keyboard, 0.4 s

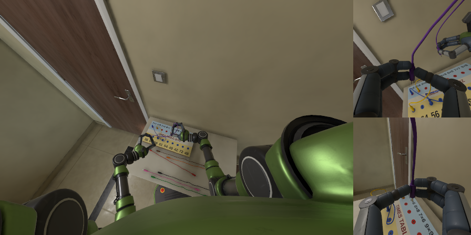R -28 790 424, -72 4 69, 69 -13 72, 5, tips 0 -10 128, 12 12 130, -12 12 130. L -177 738 326, 40 -1 92, 78 52 -34, 5, tips 0 12 127, 12 -10 130, -12 -10 130. Base. Camera 1034, 0 84 54, 100 0 0

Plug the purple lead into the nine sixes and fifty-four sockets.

R> a42 r13 w27 k1 q6 x5 L> d45 f16 s7 k8 q5 l18 x5
